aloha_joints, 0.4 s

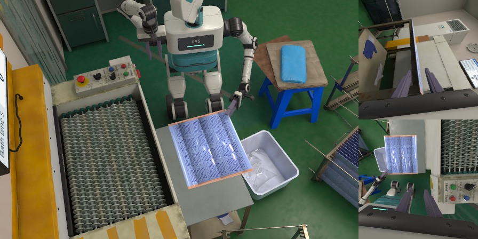R joints 166 21 -138 64 -28 115 -153, 377 -227 1157, 0 0 -100, 0 -100 0, 39. L joints -28 28 -16 94 -14 36 -63, 381 158 567, 80 -60 0, -1 0 100, 46. Torso joints 165. Camera 1590 -163 2361, -56 1 -83, 10 99 -6
[-0.492, 0.493, -0.272, 1.639, -0.245, 0.620, -1.094, 0.36, 2.890, 0.361, -2.414, 1.124, -0.485, 2.013, -2.673, 0.30, 0.165]

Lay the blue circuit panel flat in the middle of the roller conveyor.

[-0.360, 0.447, -0.343, 1.601, -0.276, 0.530, -1.069, 0.36, 2.890, 0.361, -2.414, 1.124, -0.485, 2.013, -2.673, 0.30, 0.165]
